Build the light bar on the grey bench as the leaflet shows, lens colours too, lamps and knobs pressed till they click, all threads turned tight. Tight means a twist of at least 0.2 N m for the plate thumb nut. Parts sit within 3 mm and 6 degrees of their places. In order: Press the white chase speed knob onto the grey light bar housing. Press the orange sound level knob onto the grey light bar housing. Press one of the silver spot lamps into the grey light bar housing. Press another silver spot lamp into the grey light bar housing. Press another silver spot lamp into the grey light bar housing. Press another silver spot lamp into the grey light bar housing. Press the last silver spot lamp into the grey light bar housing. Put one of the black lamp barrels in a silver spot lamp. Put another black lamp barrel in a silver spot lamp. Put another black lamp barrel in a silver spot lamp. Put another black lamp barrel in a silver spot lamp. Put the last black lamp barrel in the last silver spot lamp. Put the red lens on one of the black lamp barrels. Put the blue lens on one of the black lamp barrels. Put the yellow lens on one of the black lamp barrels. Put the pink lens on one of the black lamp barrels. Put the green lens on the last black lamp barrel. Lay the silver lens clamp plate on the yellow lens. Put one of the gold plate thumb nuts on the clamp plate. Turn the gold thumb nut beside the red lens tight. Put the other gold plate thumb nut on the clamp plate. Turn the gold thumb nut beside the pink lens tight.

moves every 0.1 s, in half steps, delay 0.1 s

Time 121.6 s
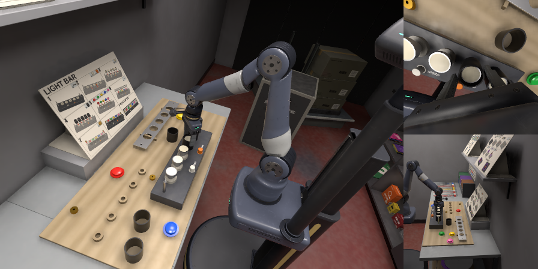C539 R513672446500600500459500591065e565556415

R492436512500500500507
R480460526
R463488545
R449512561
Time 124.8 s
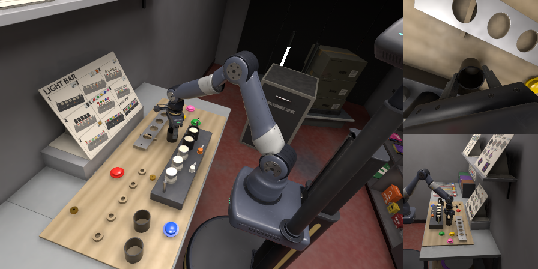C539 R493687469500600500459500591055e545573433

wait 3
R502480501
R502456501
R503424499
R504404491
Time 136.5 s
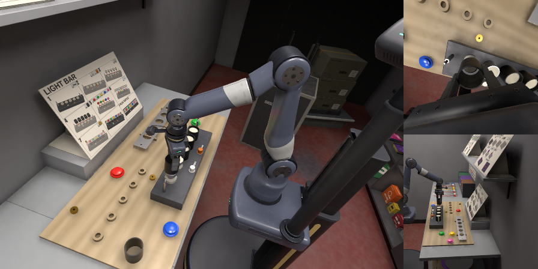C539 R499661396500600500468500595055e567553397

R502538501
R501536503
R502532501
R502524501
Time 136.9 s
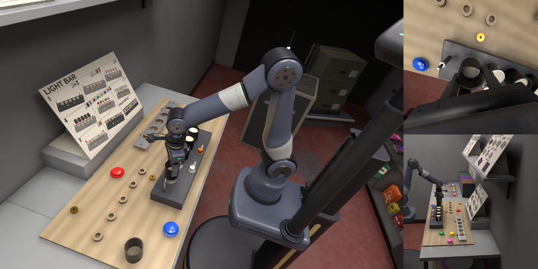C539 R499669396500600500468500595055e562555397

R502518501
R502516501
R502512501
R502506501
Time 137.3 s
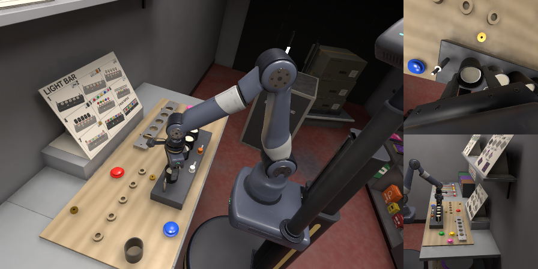C539 R499674396500600500468500595055e559556397

hold
hold
R502500501500500500511
hold
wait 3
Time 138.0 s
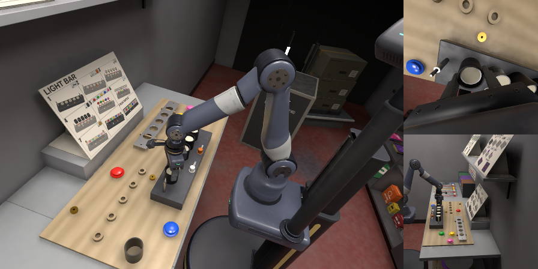C539 R499675396500600500468500595055e559557397

hold
hold
hold
R501490503
R501474503
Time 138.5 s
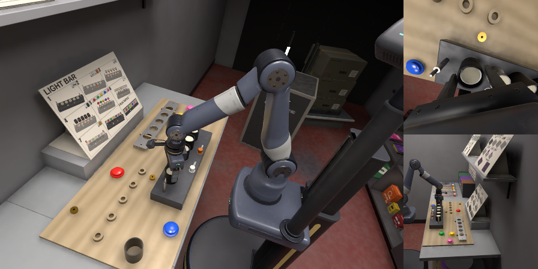C539 R499675396500600500468500595066e559557397

R500448500
R501422498
R496424481500500500507
R487452455500498500500
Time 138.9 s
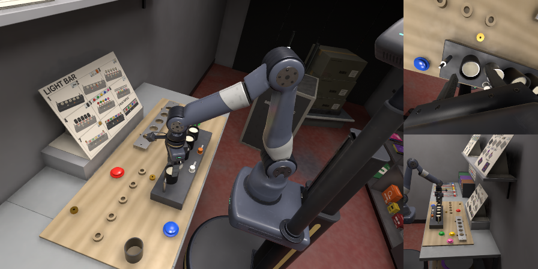C539 R499664395500600500468500595066e566554397

R478480427
R474504412498496499500
R472516405498496499500
R472518400500496500500
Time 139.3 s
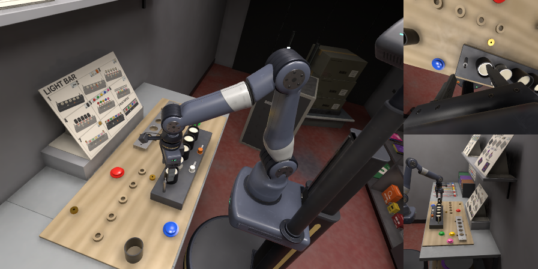C539 R495658381500600500466500594073e565554393

R470518399499496502500
R470518399
R471518402497496501500
R471516402
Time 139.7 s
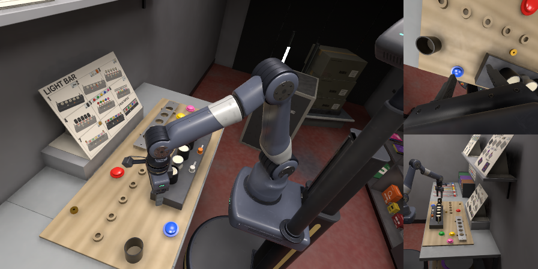C539 R488662359500600501464500593073e555559383

R472516400500496500500
R472518400500496500500
R475526412
R481536430497498501500
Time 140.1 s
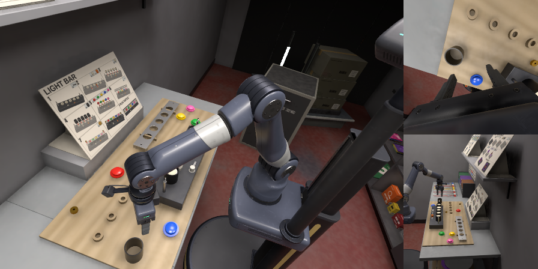C539 R482666337501600501461499592073e547568372

R488542458
R497538483
R501526498
hold
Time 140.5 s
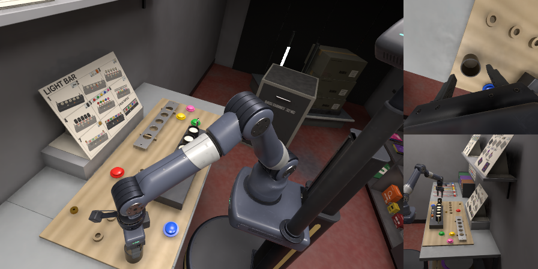C539 R478675326500600500460500592073e541575365

R501502503
hold
hold
R504512502
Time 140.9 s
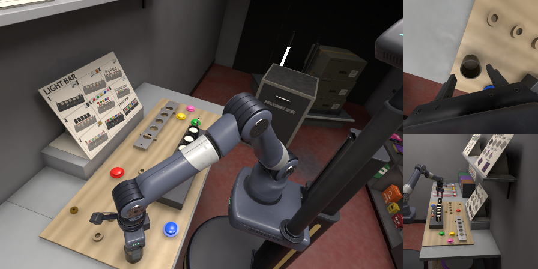C539 R478677326500600500460500592073e541575365

R504526502
R504536502500498500500
R501538503
R501534503
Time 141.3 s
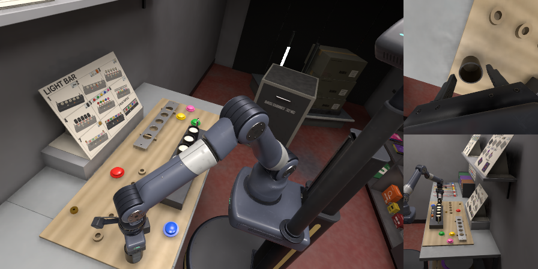C539 R479683327500600500459500591073e539577364

R501524503
R502510501
hold
hold
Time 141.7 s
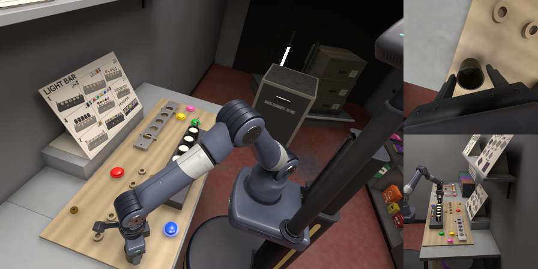C539 R479687327500600500459500591073e537579363

R502498501500500500469
hold
hold
hold
hold
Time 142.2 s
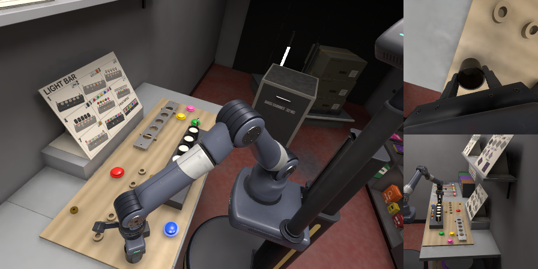C539 R479687327500600500459500591056e537580362

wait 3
R501482503
R501460503
R502428501
R504406502
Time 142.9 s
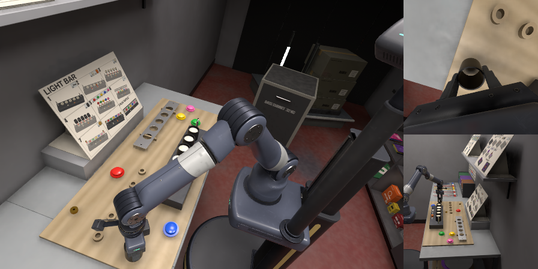C539 R478683327500600500459500591055e538578363

R504394506
R503394512
R511408535
R519426561
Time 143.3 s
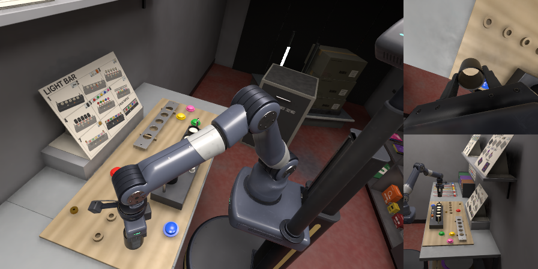C539 R479662328500600500459500591055e545570368

R527456586
R531482599
R531494603
R532498602
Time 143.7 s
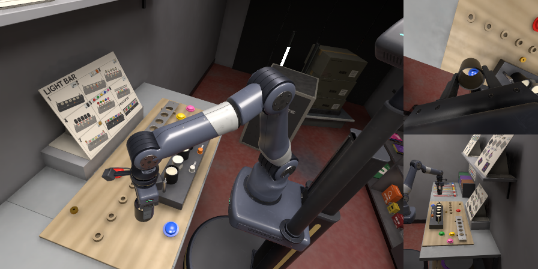C539 R484652345500600499459501591055e554561378

R533498604
R532498606
R532498606
R531498603
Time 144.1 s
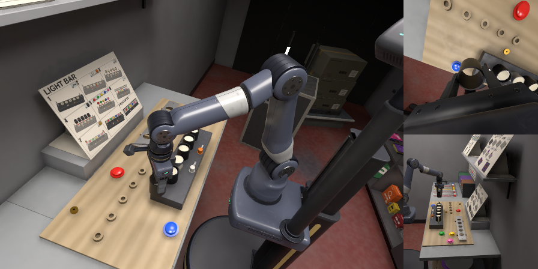C539 R490652367500600499459501591055e563555388

R531498603
R532500602
R532500602
R531504603
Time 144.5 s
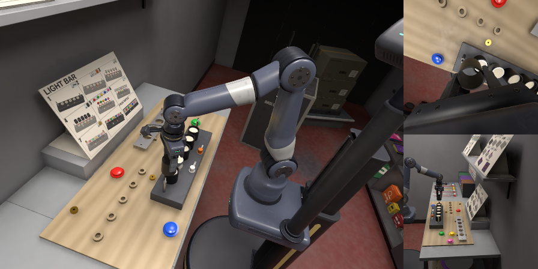C539 R497652389500600499459500591055e571552396

R528518595
R523532580
R514536552
R507532523
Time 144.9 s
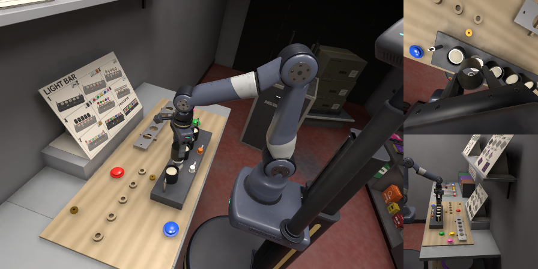C539 R503656409500600500459500591055e573552401

R502518505
hold
hold
R502498501
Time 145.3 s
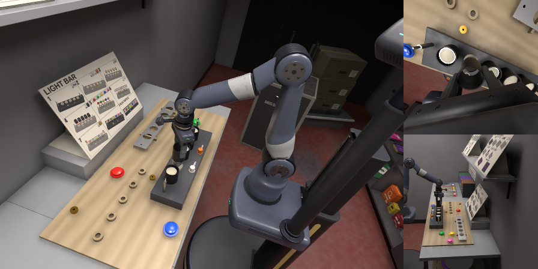C539 R504660412500600500459500591055e571552402

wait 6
R500512500
R499526502
R499536502
R500538500
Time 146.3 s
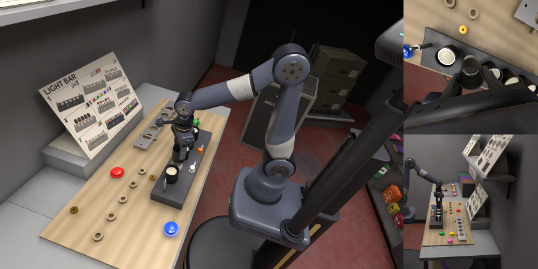C539 R504663412500600500459500591055e569553402

R503538499
R502532501
R502524501
R502518501
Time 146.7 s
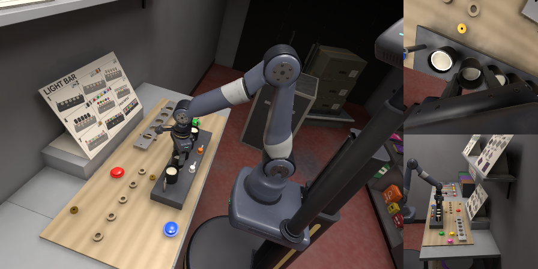C539 R503671412500600500459500591055e564555403

R502514501
R502512501
R502508501
hold
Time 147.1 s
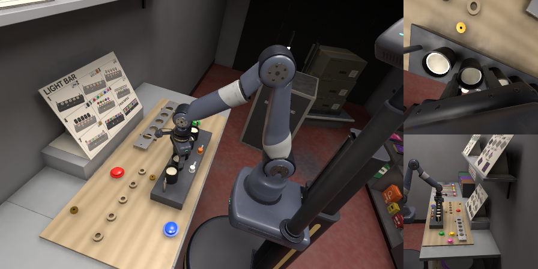C539 R504675412500600500459500591055e561556403

hold
R500500500500500500510
hold
hold
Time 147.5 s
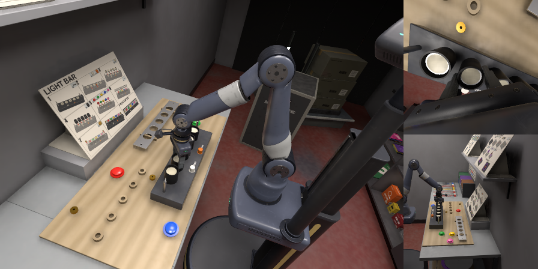C539 R503675412500600500459500591060e561556403

hold
R502490501
R502474501
R501452503
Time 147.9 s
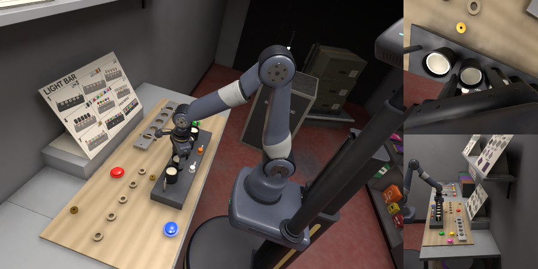C539 R503674412500600500459500591065e561556403

R499432502
R486438498500506500489
R463466495500512500500
R440500493500518500500
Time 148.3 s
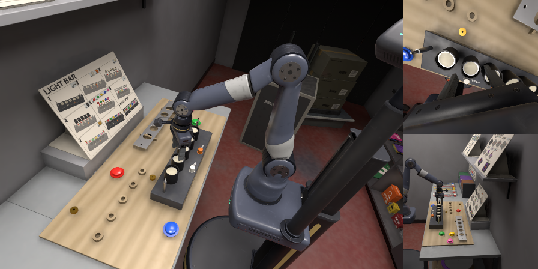C539 R501661412500600500462500593059e569553402

R421526491500524500500
R409538488500526500500
R407540487499526502500
R407542487499528502500
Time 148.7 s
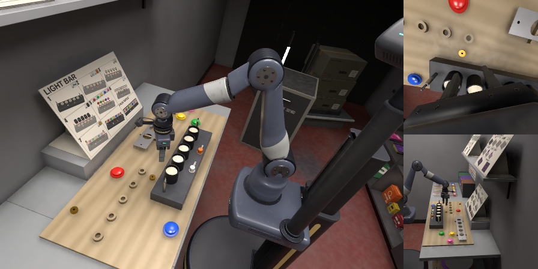C539 R483667410500600500479500598054e554559402

R411540489499528502500
R411540489499528502500
R409540488499528502500
R411540489499526502500
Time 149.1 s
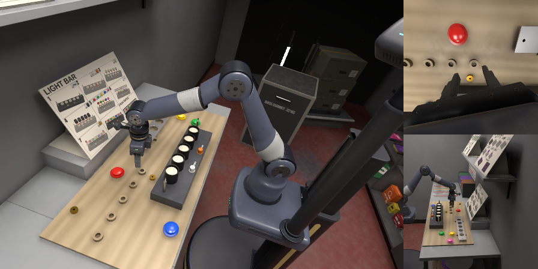C539 R463676407500600500500500600054e536571402

R413538488501526503500
R430530491502522501500
R454520495500514500500
R477510498499506502500
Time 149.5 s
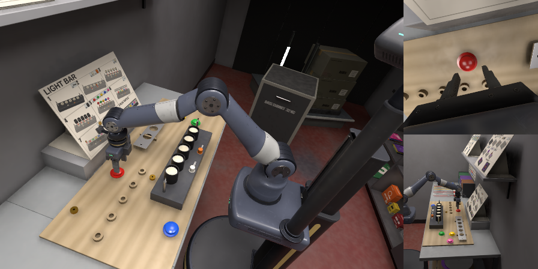C539 R446684405501600500517499598054e522586401

hold
hold
hold
hold
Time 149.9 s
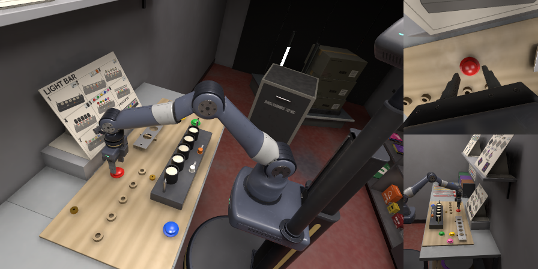C539 R444685404500600500519500598054e520589401

hold
hold
R504496502
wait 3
R500508500500502500500
R498518499
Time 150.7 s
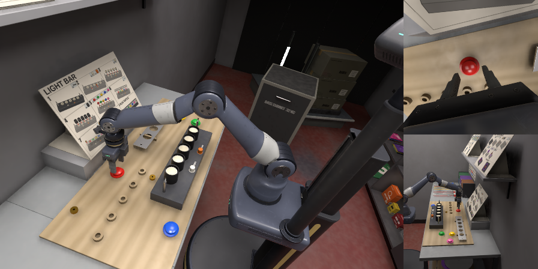C539 R444684404500600500519500598054e520589401

R498526499
R500530500
R502526501
R502516501
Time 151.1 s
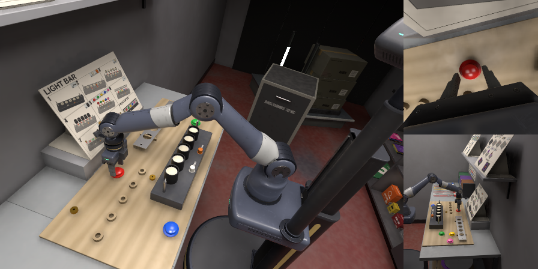C539 R443690404500600500520500598054e518592401

hold
hold
R502498501500500500472
hold
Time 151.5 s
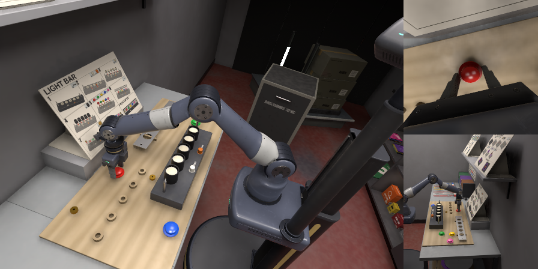C539 R443692404500600500520500598054e517593401

hold
hold
hold
hold
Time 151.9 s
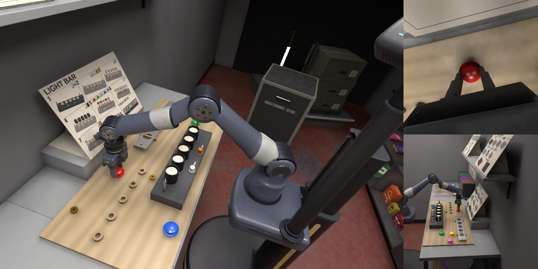C539 R443692404500600500520500598040e517593401

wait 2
R504484500
R507464499
R521440498
R541426496
R565428492
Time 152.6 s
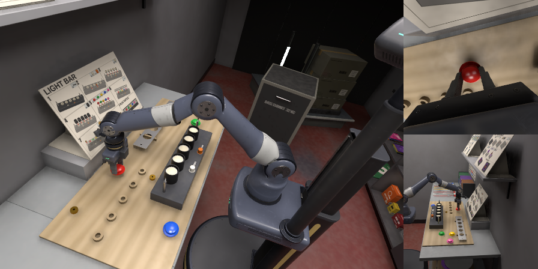C539 R445685404500600500520500598040e520588401

R580442487
R589454487
R591460488
R593460487
